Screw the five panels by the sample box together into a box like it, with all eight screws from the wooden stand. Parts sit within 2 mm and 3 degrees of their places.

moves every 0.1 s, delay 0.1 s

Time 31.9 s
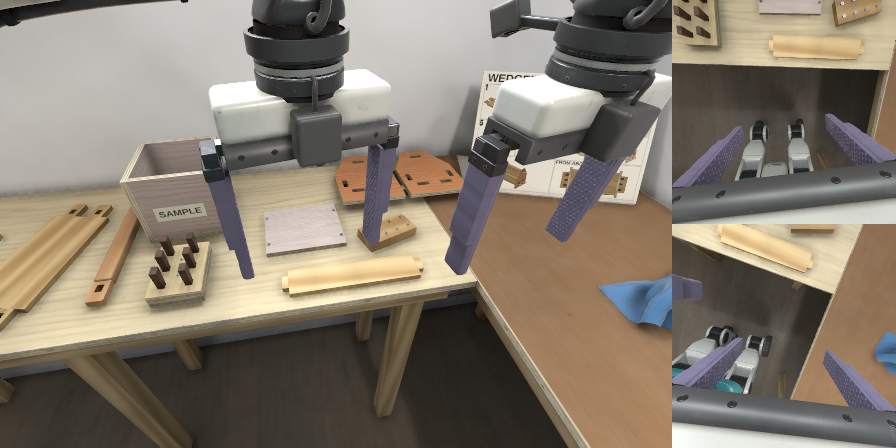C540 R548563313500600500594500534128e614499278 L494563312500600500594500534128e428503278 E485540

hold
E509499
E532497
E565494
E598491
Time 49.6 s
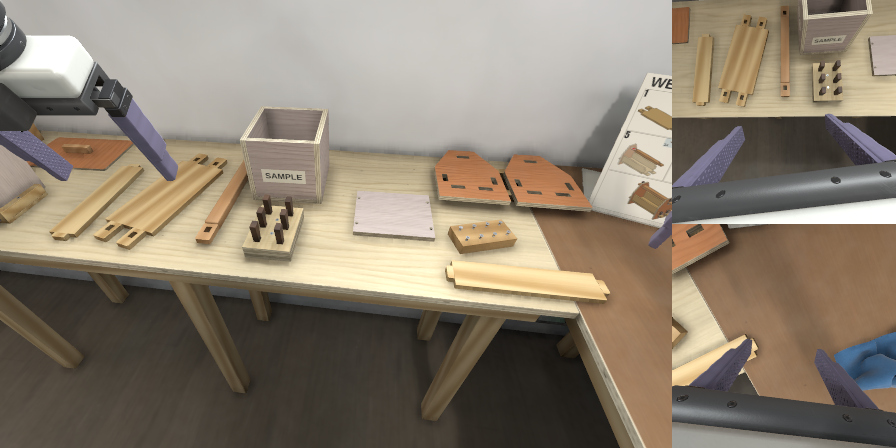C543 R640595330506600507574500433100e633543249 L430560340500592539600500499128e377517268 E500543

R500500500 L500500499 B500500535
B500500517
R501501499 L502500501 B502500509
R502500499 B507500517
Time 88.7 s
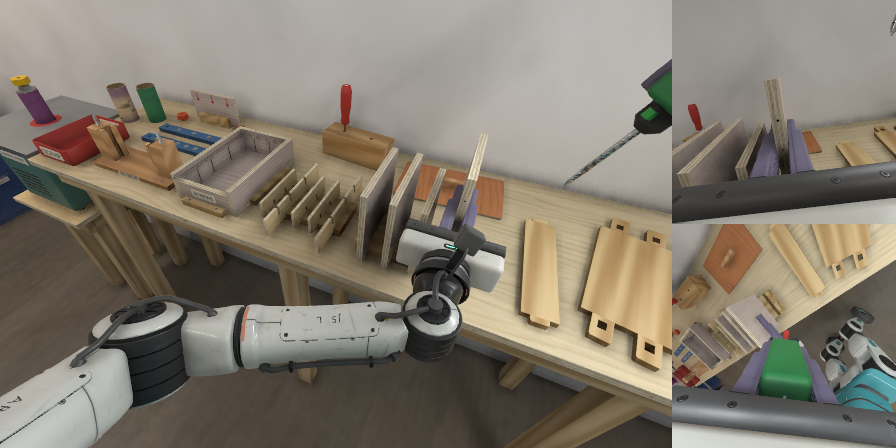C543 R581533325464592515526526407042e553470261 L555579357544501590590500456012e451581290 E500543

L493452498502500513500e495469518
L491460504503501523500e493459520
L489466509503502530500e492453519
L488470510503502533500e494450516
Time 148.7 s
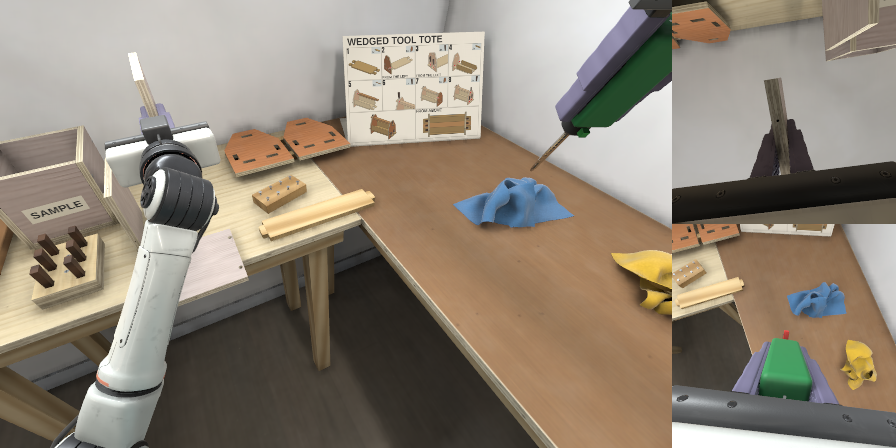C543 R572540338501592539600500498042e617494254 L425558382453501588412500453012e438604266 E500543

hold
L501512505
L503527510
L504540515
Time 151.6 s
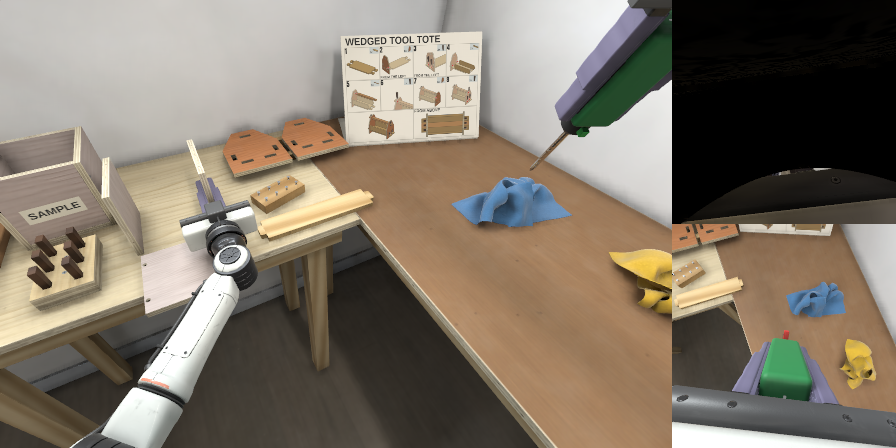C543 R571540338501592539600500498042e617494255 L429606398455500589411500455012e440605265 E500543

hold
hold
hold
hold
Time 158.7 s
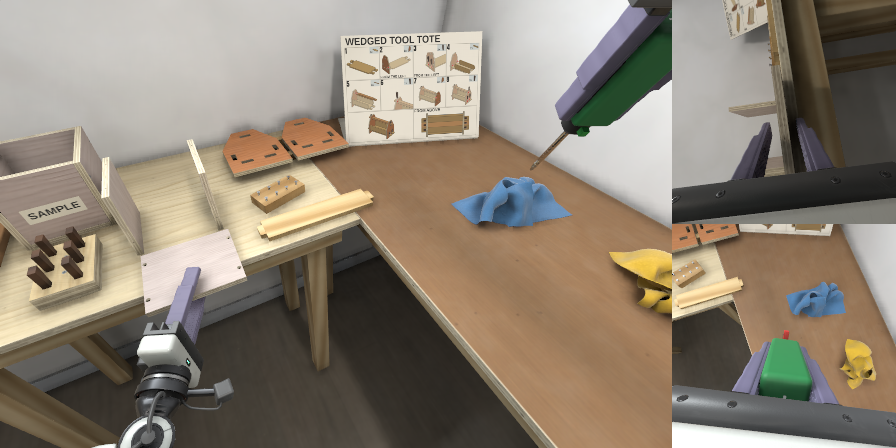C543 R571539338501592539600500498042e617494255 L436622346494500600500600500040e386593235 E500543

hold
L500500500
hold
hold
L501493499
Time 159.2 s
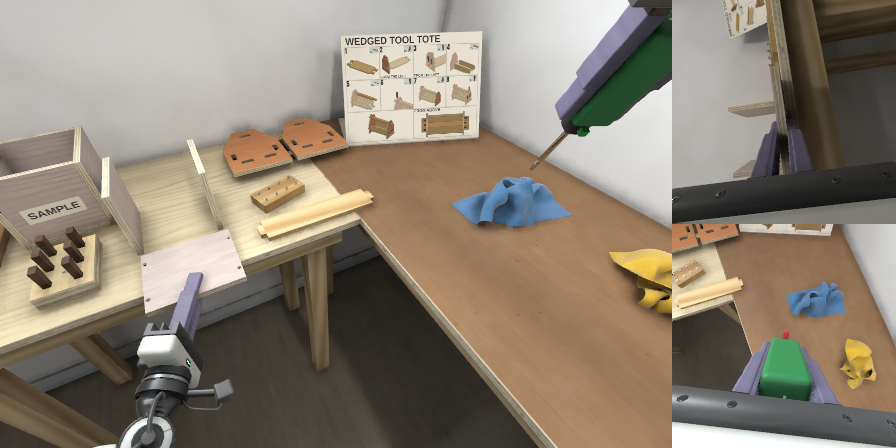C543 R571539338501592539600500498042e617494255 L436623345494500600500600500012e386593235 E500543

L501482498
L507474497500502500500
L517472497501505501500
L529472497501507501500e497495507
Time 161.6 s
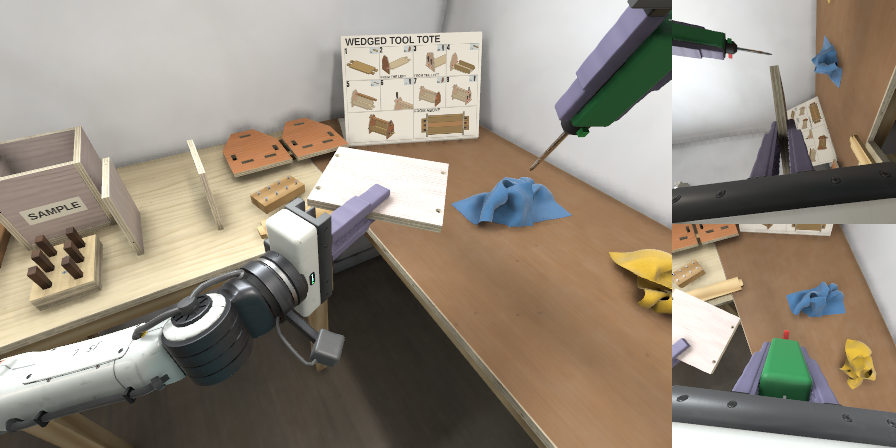C543 R571540338501592539600500498042e617494255 L517568337566501575500600499012e401585273 E500543

hold
B502500502
B508500511
B516500523
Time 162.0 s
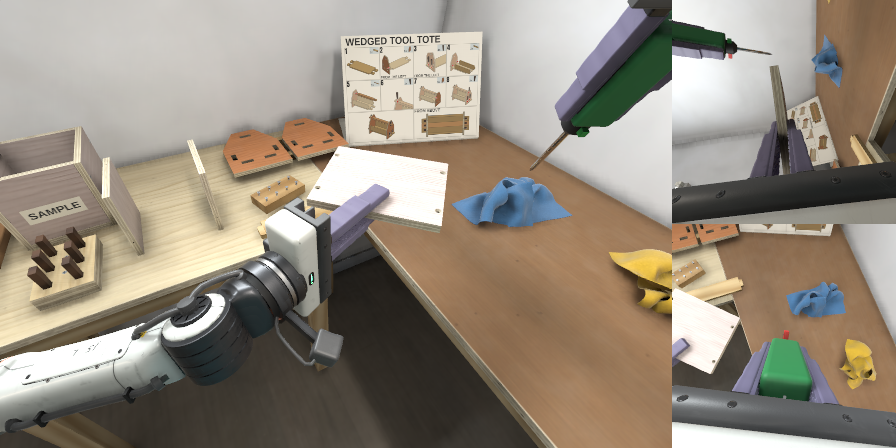C543 R571540338501592539600500498042e617494255 L517568337566501575500600500012e400585273 E500543

R498500502 B524501535
B532502546
L498500501 B539502555
R499499501 B544502563
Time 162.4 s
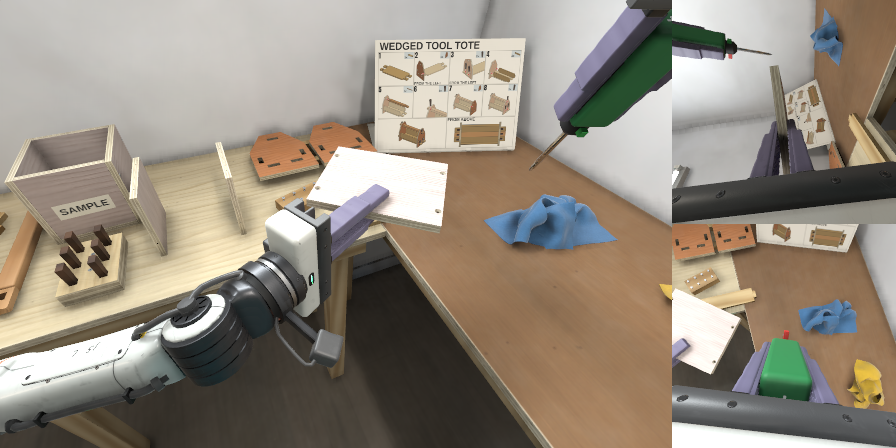C543 R571540338501592539600500498042e616494259 L517568337566501575499600500012e399585273 E500543

R499499501 B548503569
B550503573
B552504575
B552504576
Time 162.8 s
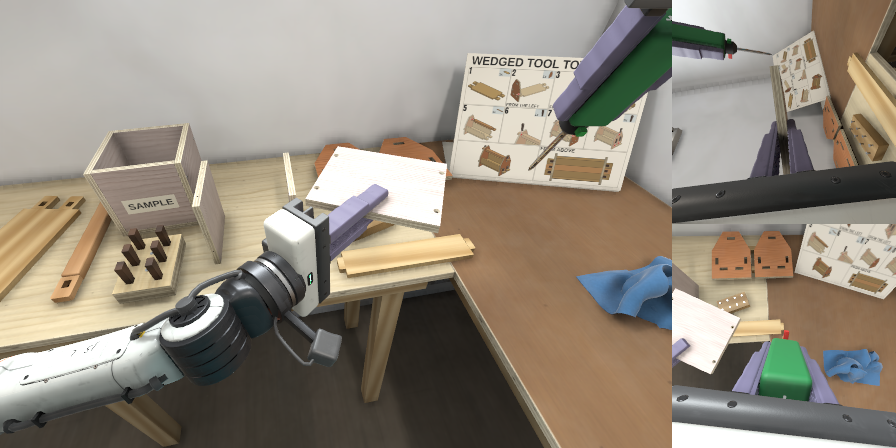C543 R571540338501592539600500498042e615494261 L516568337566501575499600500012e398585273 E500543

B551504574
B548503569
B544503563
B538502556
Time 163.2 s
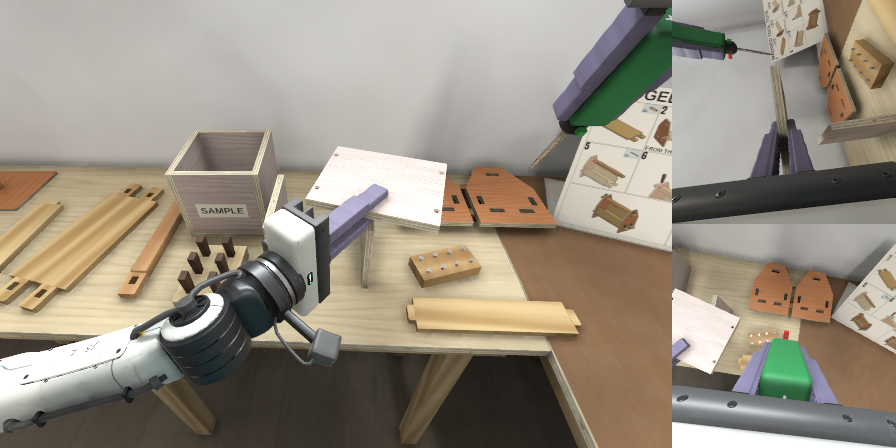C543 R571540338501592538600500498042e616494255 L516568337566501575500600499012e400585273 E500543

B532501547
B525501537
R501498498 B518501526
R501498498 B509500513
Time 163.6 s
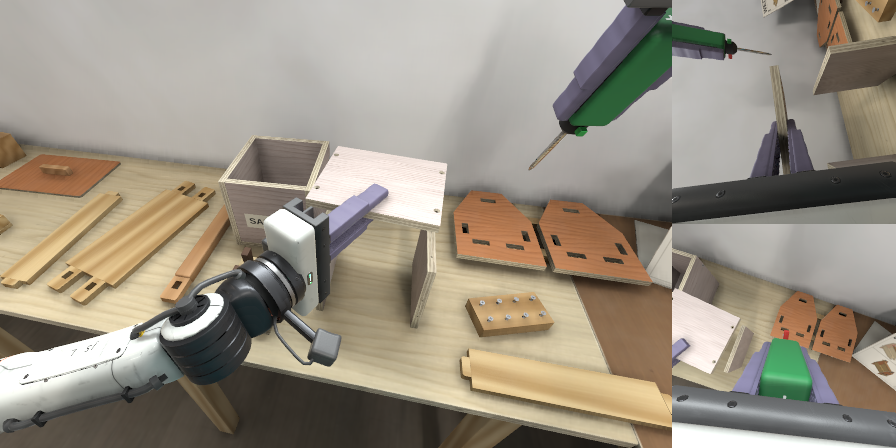C543 R571540338501592538600500498042e616494255 L516568337566501575500600499012e400585273 E500543

R502498497 L502498498 B502500508
B499500514
L500499499 B499500523
R497499501 B500500523
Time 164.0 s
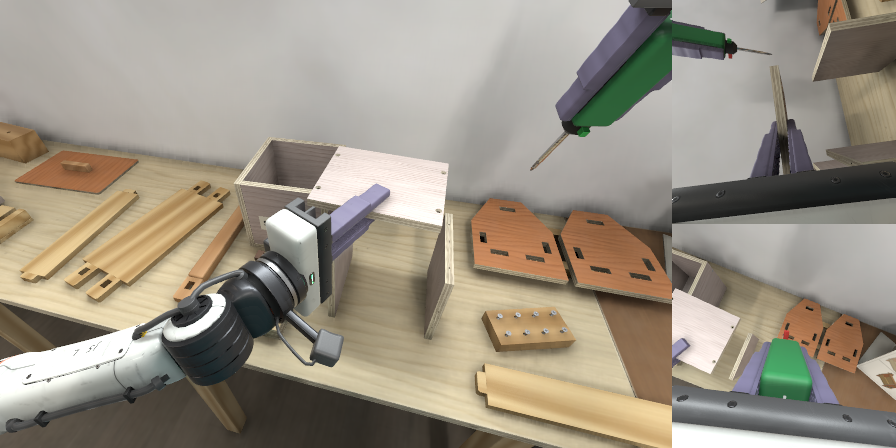C543 R572540338500592539600500498042e617494255 L517568337566501575499600500012e400585274 E500543

B501500512
R501499499
hold
hold
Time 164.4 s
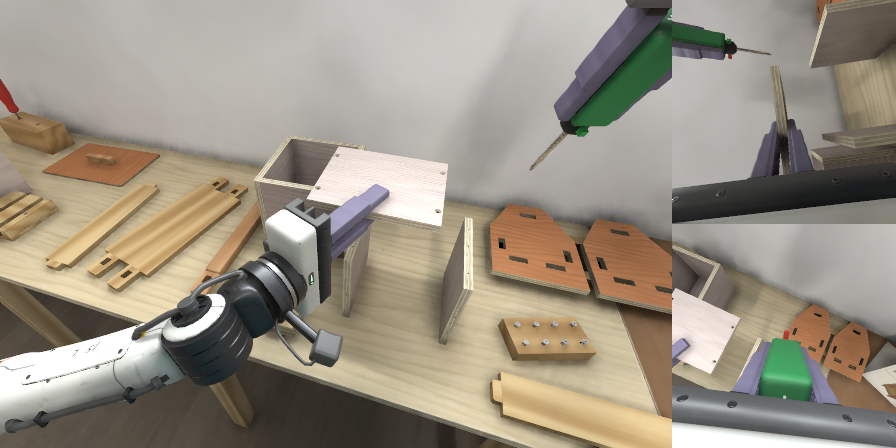C543 R571540338501592539600500498042e617494255 L517568337566501575500600500012e400585273 E500543

hold
hold
hold
L502501499
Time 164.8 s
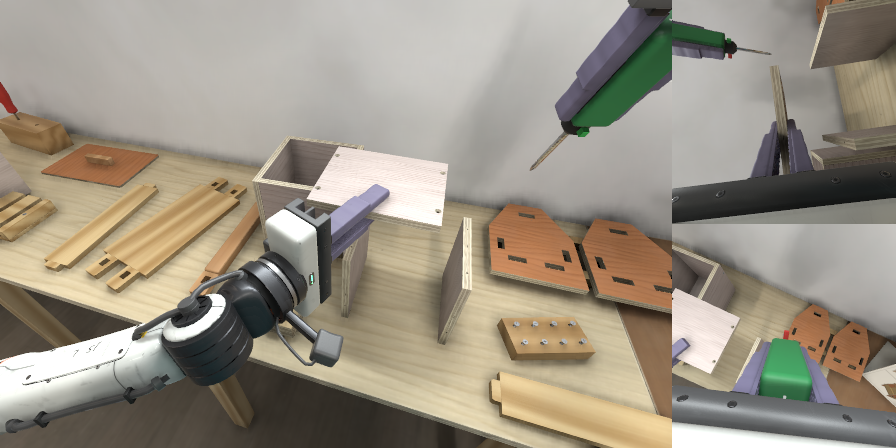C543 R571540338501592539600500498042e617494255 L517568337566501575500600500012e400585273 E500543

L509507493
L517513486
L523518482
L525521481
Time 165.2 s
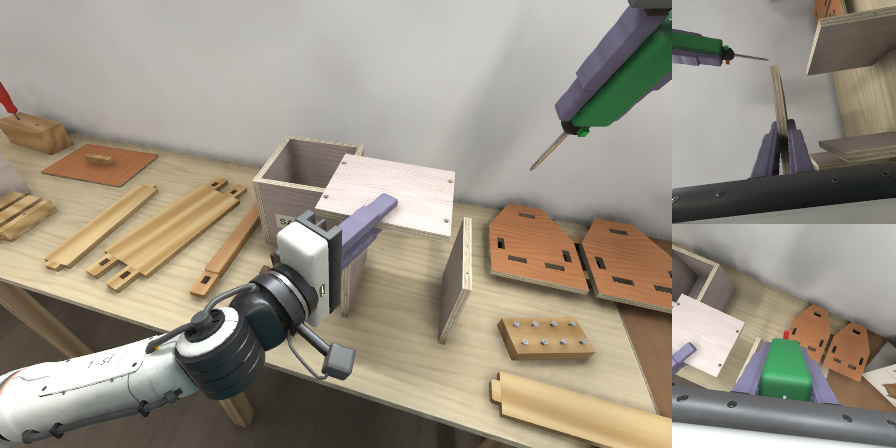C543 R571540338501592539600500498042e617494255 L521572334566500575500600500012e404589272 E500543

L518520486
L509517492
L503516497
L501514499
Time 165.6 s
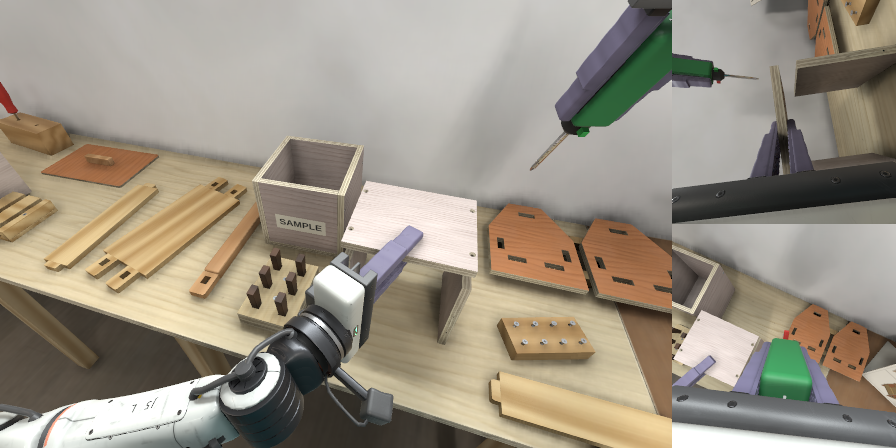C543 R571540338501592539600500498042e617494255 L528580328566500576500600500012e411597267 E500543

L500508500
hold
hold
hold
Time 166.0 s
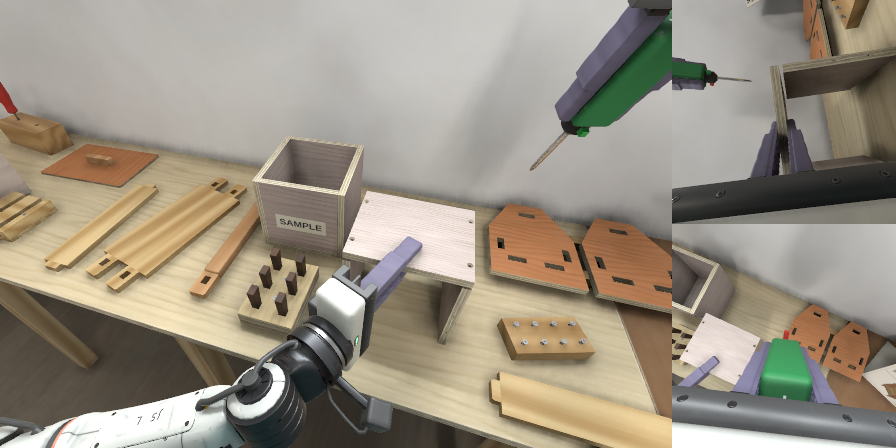C543 R571540338501592539600500498042e617494255 L529584328566500575500600500012e411599265 E500543

hold
L500501500
L500503500
L500504499
R501500498 L500504499
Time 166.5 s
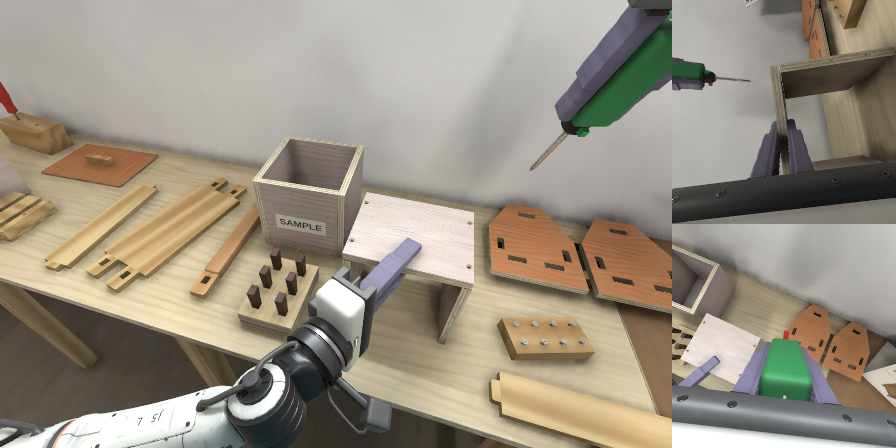C543 R571540338501592539600500498042e617494255 L528585328566500575500600500012e411599265 E500543

R506509492497500500500 L500505500499500500500
R512519486494500500500e511514498 L500506500498500501500
R518529480491500500500e517523497 L500507500
R523535475489500500500e518524493
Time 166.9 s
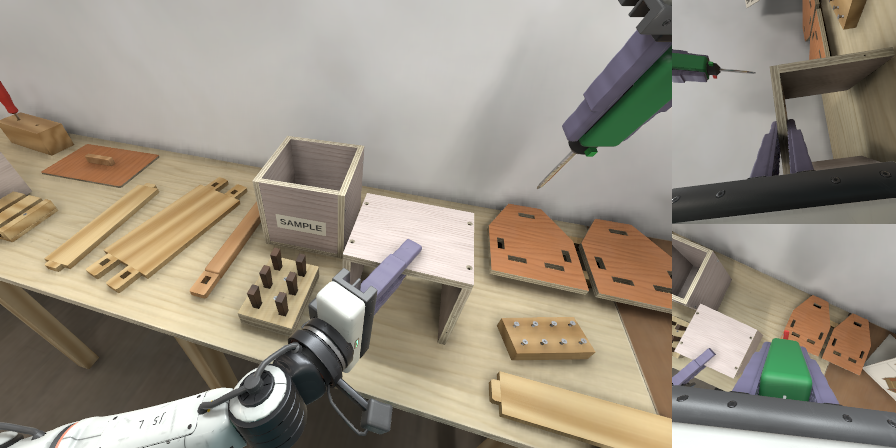C543 R574544335501594535600500498042e620497254 L529586328566500575500600500012e412600264 E500543

R524538472489500500500e517522489
R524538472488500500500
R524537472488500500500
R524537472489499500500
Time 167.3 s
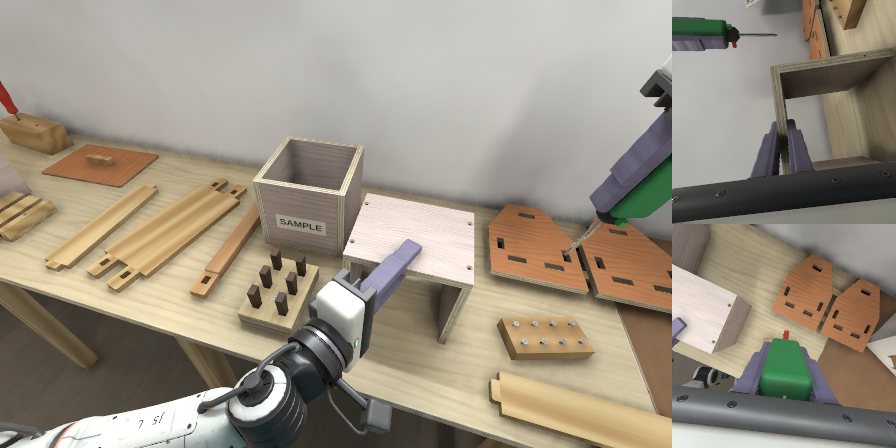C543 R586563321500599517600500498042e627508250 L529586328566500575500600500012e412599264 E500543

R522535474490499499500
R518531479491500499500
R512526486493500500500
R506521493
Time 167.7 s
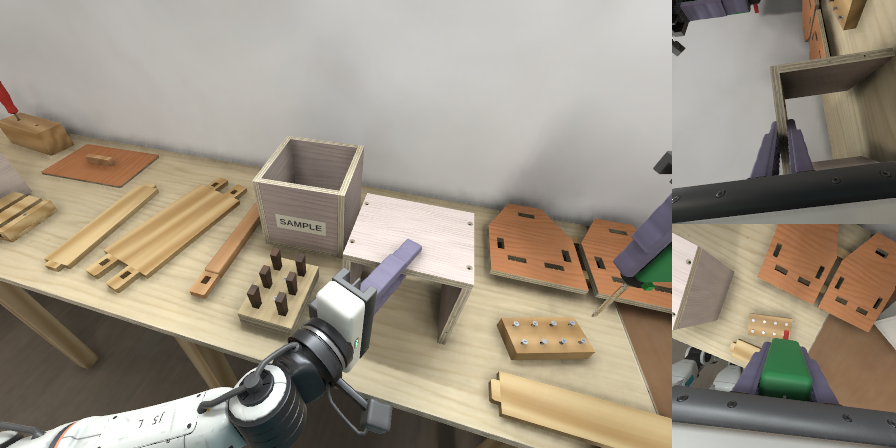C543 R594578311500600502600500499042e632518245 L529586328566500575500600500012e412599264 E500543

R503518498499500500500
R501515500e502509501
R500508501
hold
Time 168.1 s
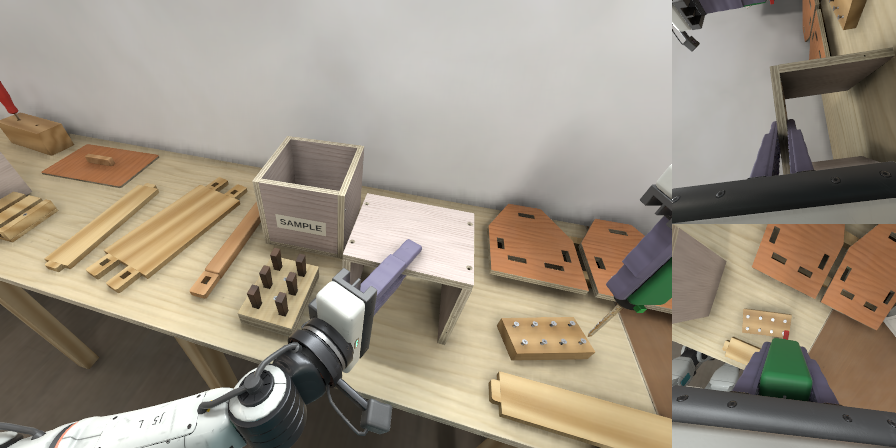C543 R596586309500600500600500499042e634522245 L529586328566500575500600500012e412600264 E500543

hold
hold
hold
hold
L499509500
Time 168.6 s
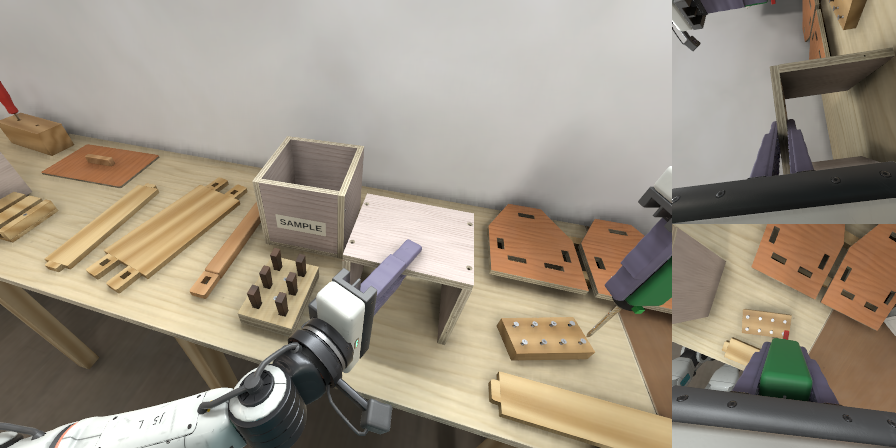C543 R595586310500600501600500499042e634523245 L529586328566500575500600500012e412600264 E500543

R500499500 L499510500
hold
L499511500
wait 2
R499502500
R499505500
R499506500
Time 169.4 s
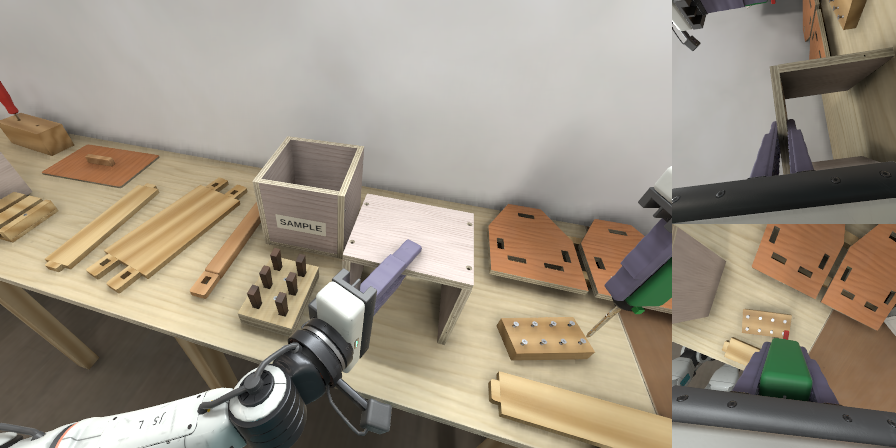C543 R595586310500600501600500499042e634523245 L529586329566500575500600500012e412600264 E500543

R500507500
R501506501
R501506500 L500511500
hold
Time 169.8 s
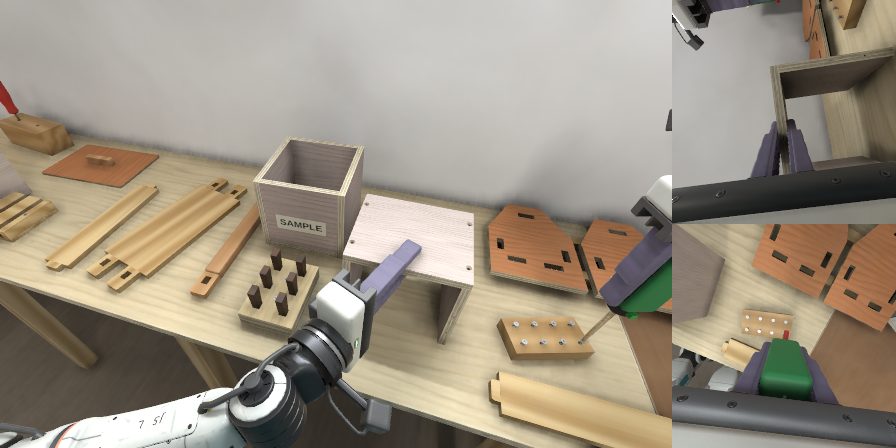C543 R595589310500600501600500499042e634524245 L529586329566500575500600500012e412600264 E500543

R500504500
hold
R501503500499501500500
R501494500
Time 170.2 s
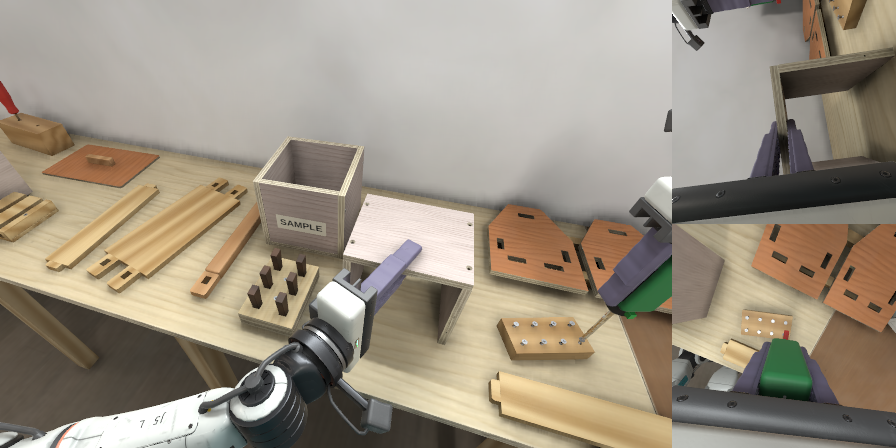C543 R595589310500600501600500499042e634524245 L529586329566500575500600500012e412600264 E500543

R500483500
R497474502
R493472505
R484472513
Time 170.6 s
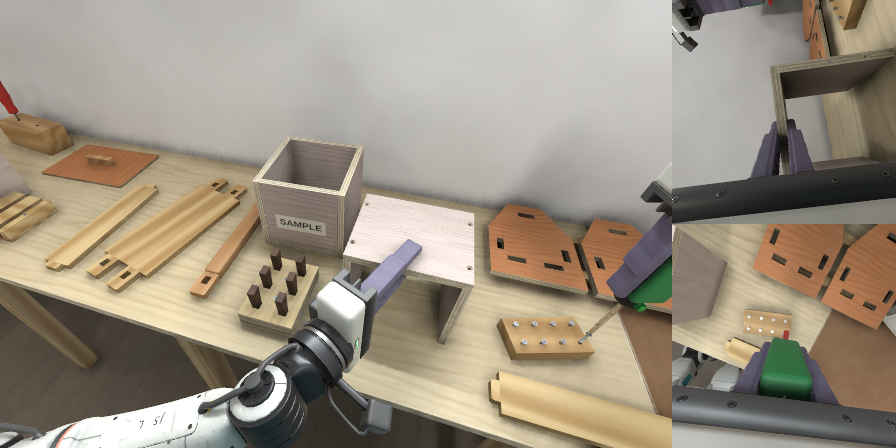C543 R595583310500600501600500498042e633522245 L529586329566500575500600500012e412600264 E500543

R475471519
R469470523e478470528
R467469524e474470528
R467468524e472473527
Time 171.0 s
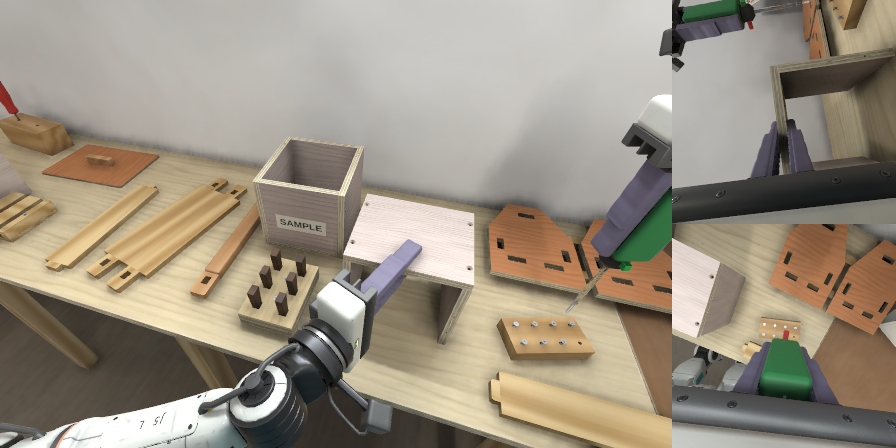C543 R585570317500600500600500498042e627512255 L529586328566500575500600500012e412600264 E500543

R467469524e471476525
R466471524
R465472525
R465475526
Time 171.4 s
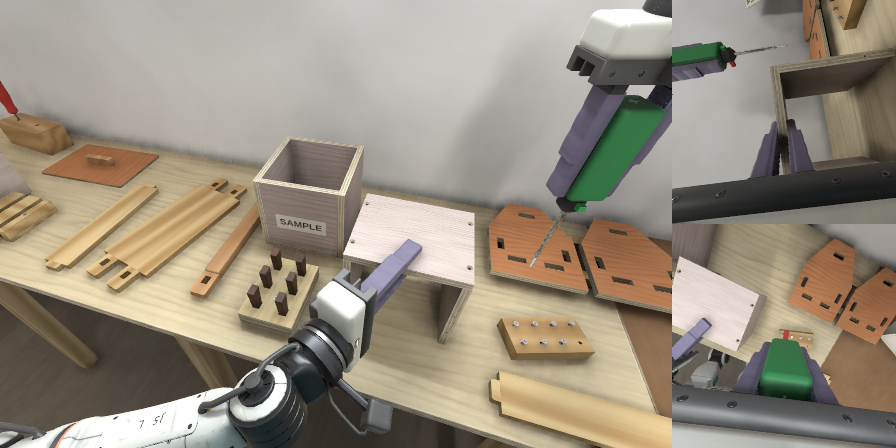C543 R572558326500600500600500498042e613501267 L529586329566500575500600500012e412600264 E500543

R466478526
R471484522
R478489516e474493512
R488499509e486496506
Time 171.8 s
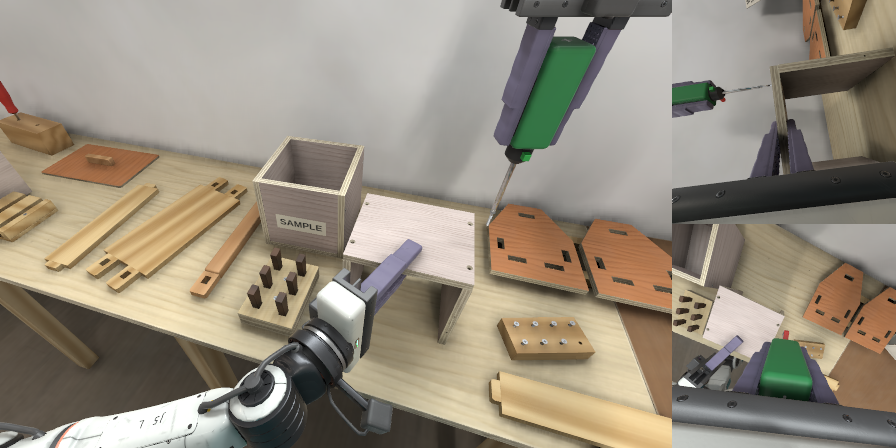C543 R556547338500600500600500498042e598496278 L529586328566500575500600500012e412600264 E500543

R496506504
hold
R501501501
hold
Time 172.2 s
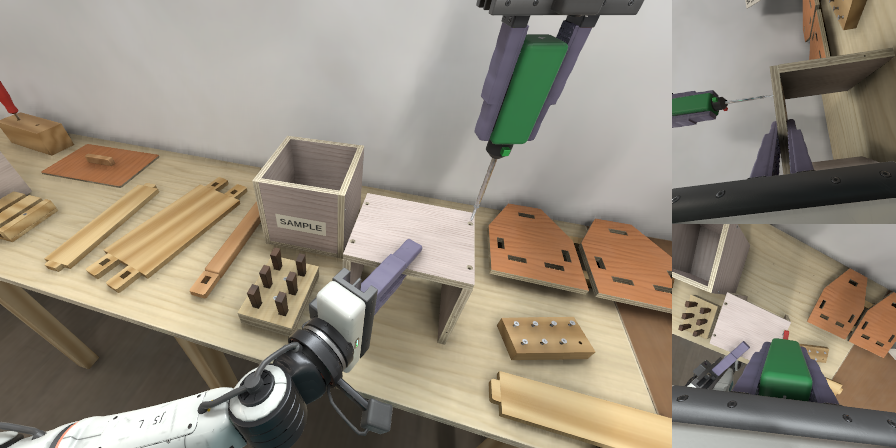C543 R552548340500600500600500498042e594495280 L529585328566500575500600500012e412600264 E500543

R500500501
hold
hold
hold
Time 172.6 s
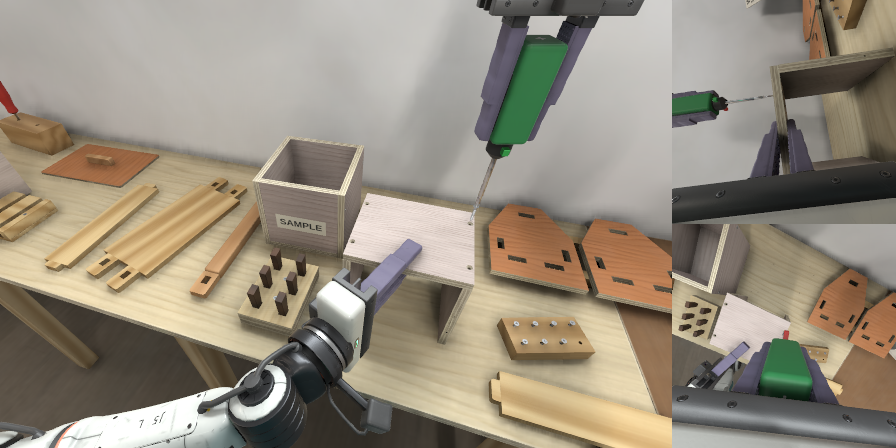C543 R552548341500600501600500498042e594495280 L529586328566500575500600500012e412600264 E500543

hold
R501501500
R501504500
R501507501
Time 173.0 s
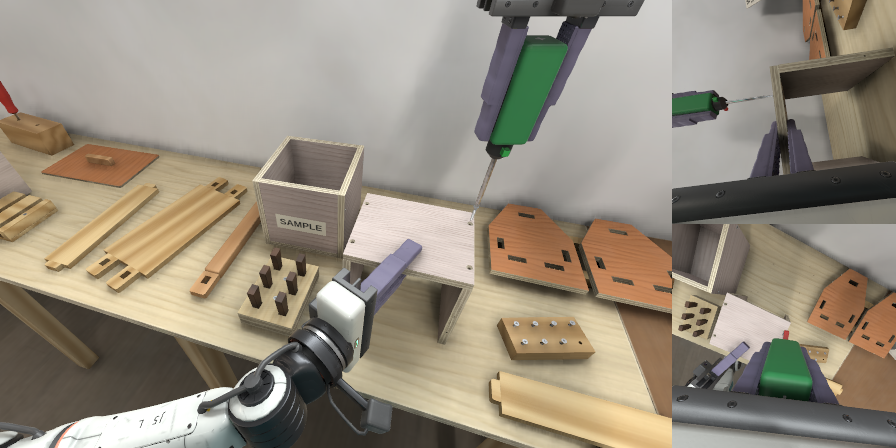C543 R552548340500600501600500498042e594495280 L529586329566500575500600500012e412600264 E500543

R501508501
R501509501
R500510501
R500509500
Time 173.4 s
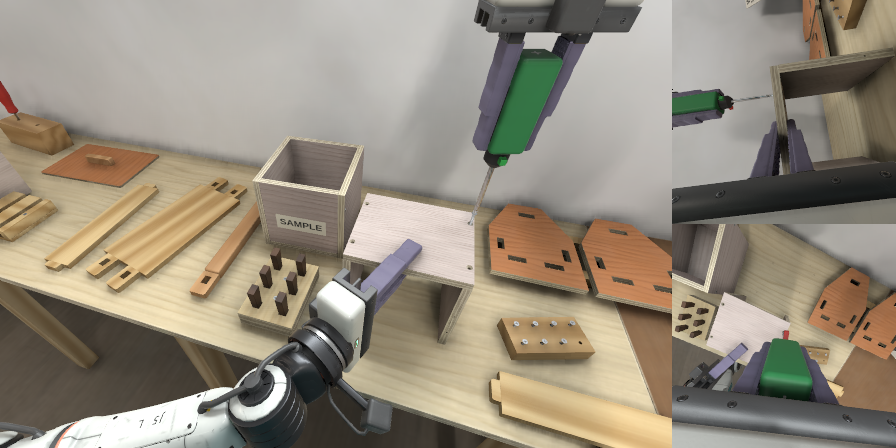C543 R553551340500600501600500498042e596497280 L529586328566500575500600500012e412600264 E500543

R500507500
R501508500
R501508501
hold
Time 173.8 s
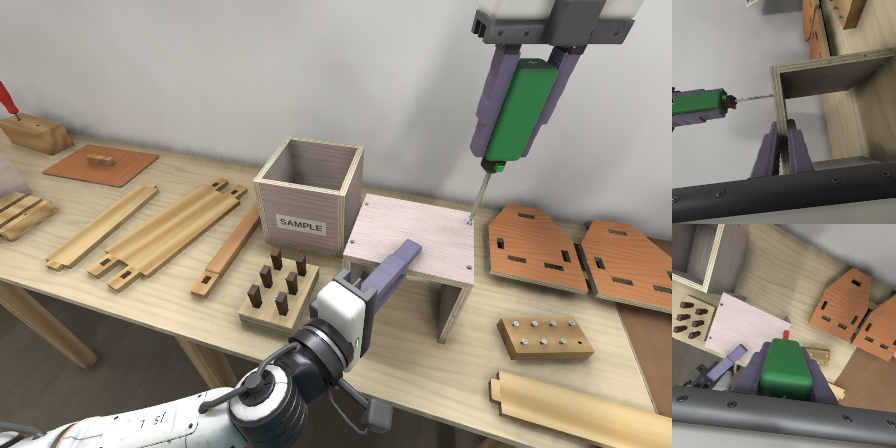C543 R553553341500600502600500498042e597498280 L529586329566500575500600500012e412600264 E500543

R501507501
hold
hold
hold
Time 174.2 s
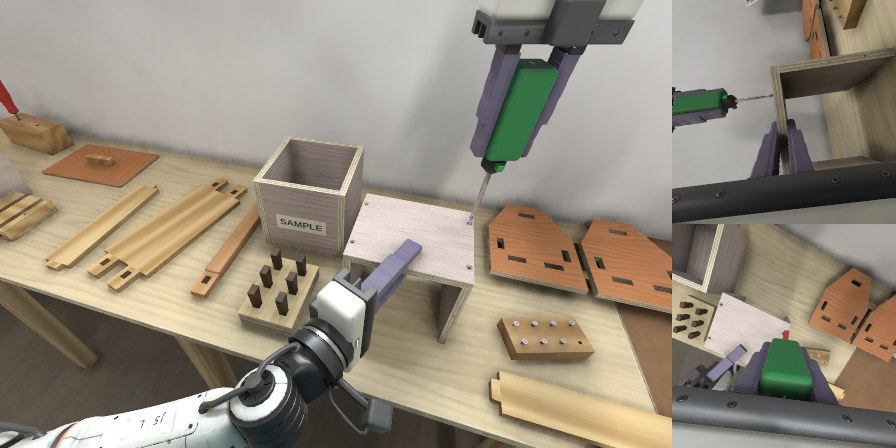C543 R553553341500600501600500498042e597498281 L529586329566500575500600500012e412600264 E500543

hold
R501507500
hold
hold
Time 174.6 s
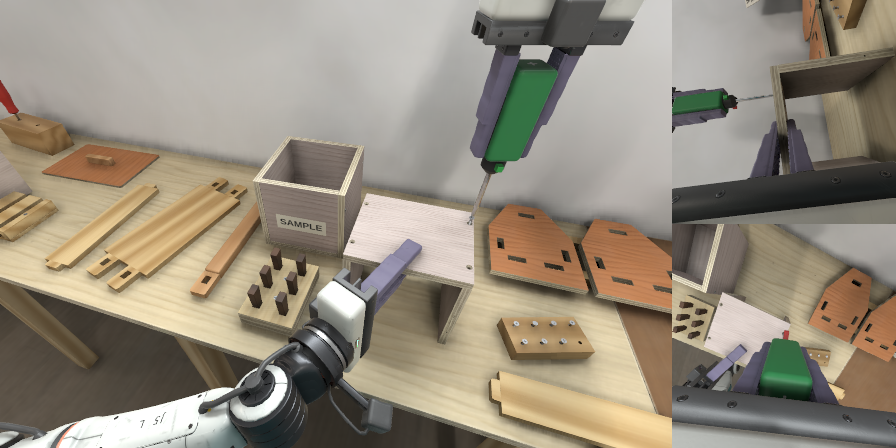C543 R553554341500600501600500499042e597498280 L529586329566500575500600500012e412600264 E500543

hold
R501507501
R501508501
R501510501
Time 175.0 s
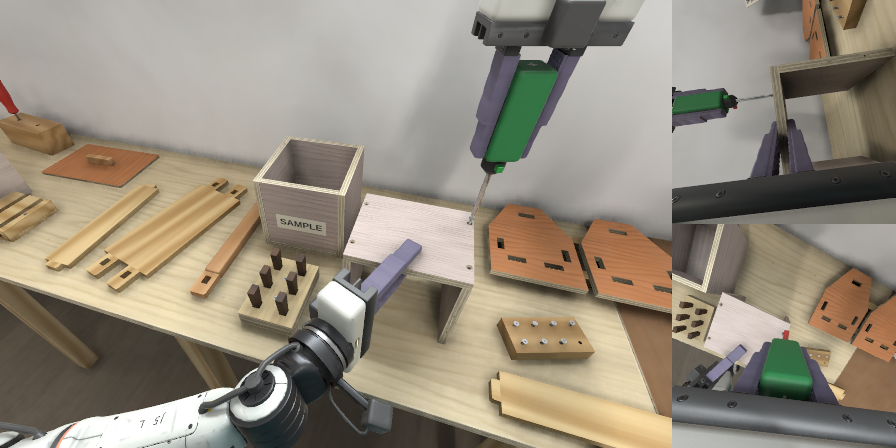C543 R553554341500600501600500499042e597498280 L529586329566500576500600500012e412600264 E500543

R501512501
R501512501
R501513501
hold
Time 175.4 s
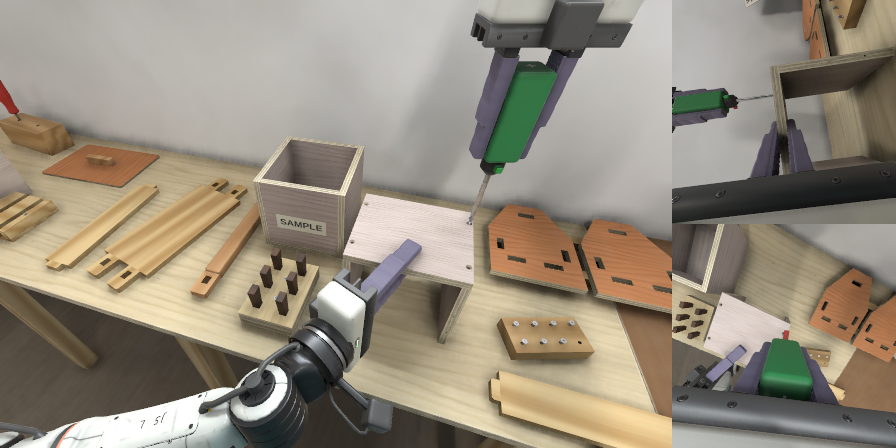C542 R552554341500600502600500499042e597498281 L529586329565500576500600500012e412600265 E500543

L500511501498500501500
hold
R501513501
hold
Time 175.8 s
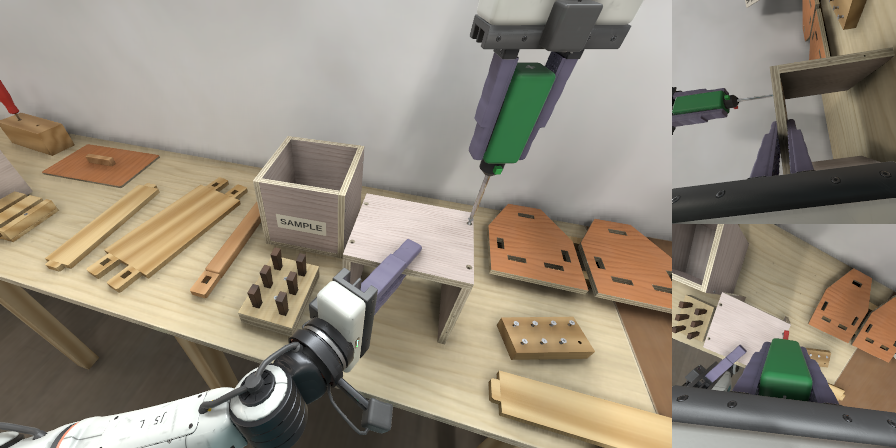C542 R552554341500600502600500499042e597498281 L529586329566500576500600500012e412600265 E500543

L500512501
hold
hold
hold
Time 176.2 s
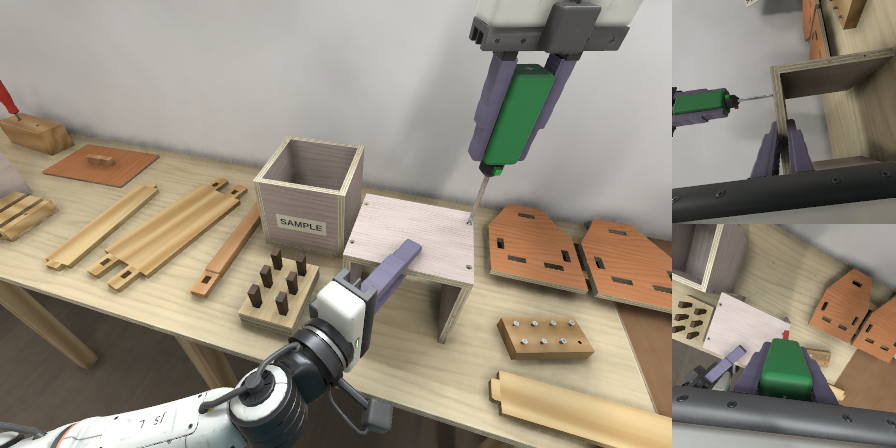C542 R552555341500600502600500499042e597498281 L529586329565500576500600500012e412600265 E500543

hold
R502511501
R502514501
R501516501
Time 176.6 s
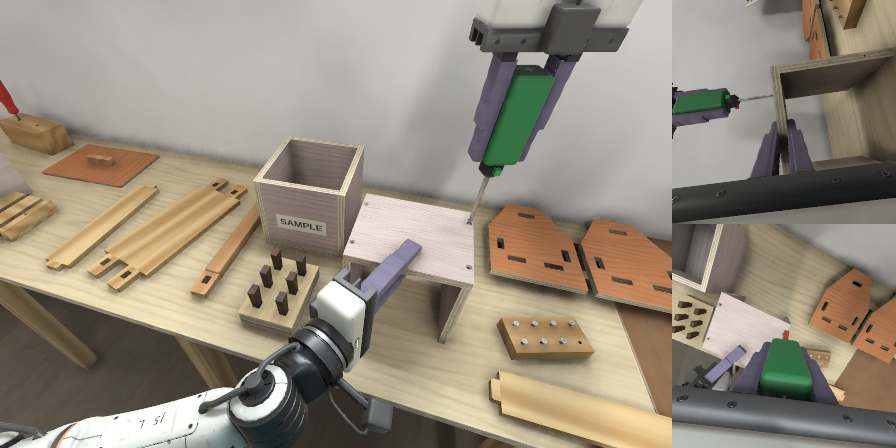C543 R552555341500600502600500499042e597498281 L529586329565500576500600500012e412600265 E500543

R501517501
R502518501
R502519501
hold
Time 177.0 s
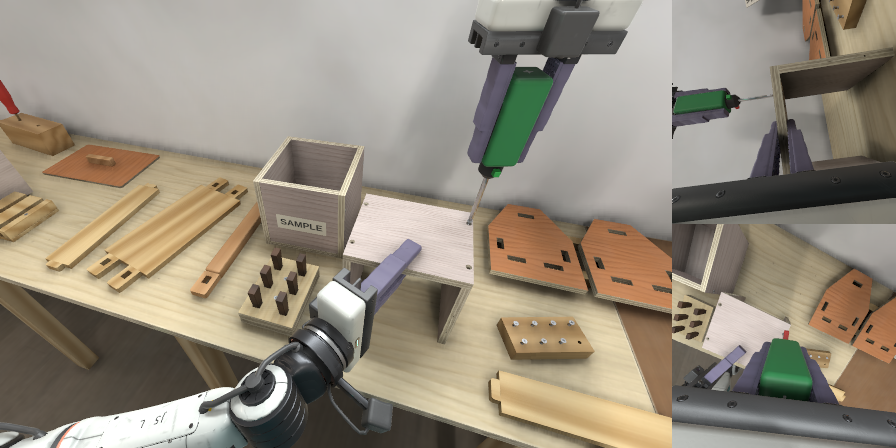C542 R552555341501600502600499499042e598499281 L529586329565500576500600500012e412600265 E500543

R502519502
R502519502
hold
R502519501
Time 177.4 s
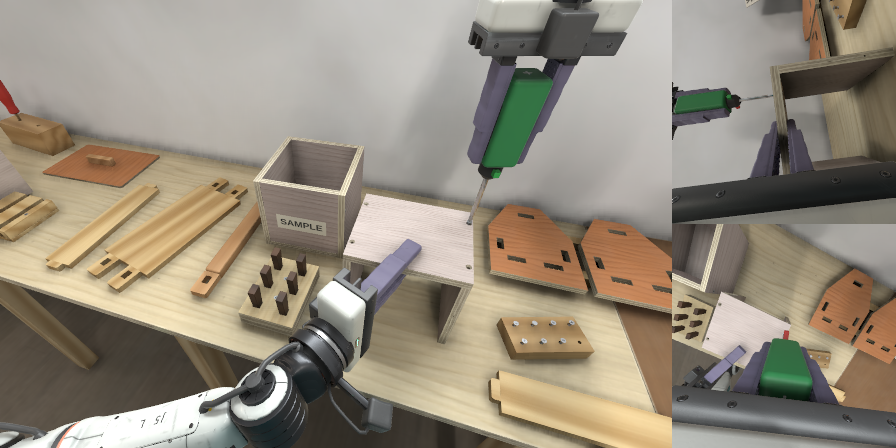C542 R552556341500600502600500499042e598499281 L529586329565500576500600500012e412600265 E500543

hold
R502519501
hold
R502519502
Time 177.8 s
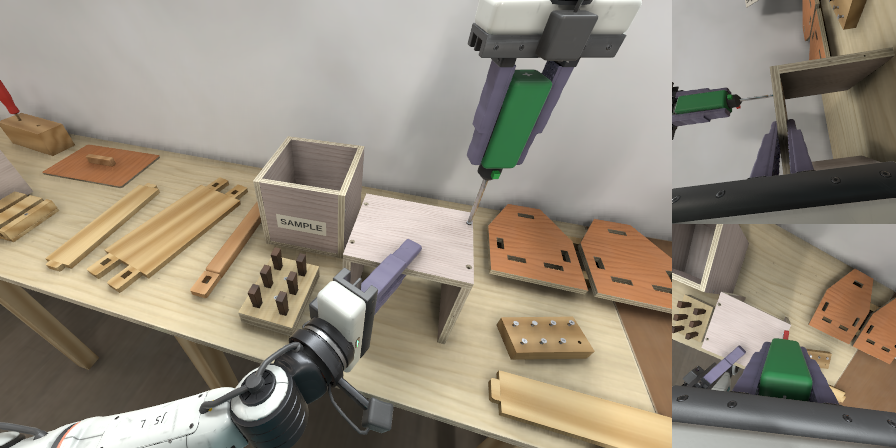C542 R552556341500600502600500499042e598499281 L529586329565500576500600500012e412600265 E500543

hold
R502519501
R502519501
R502519501
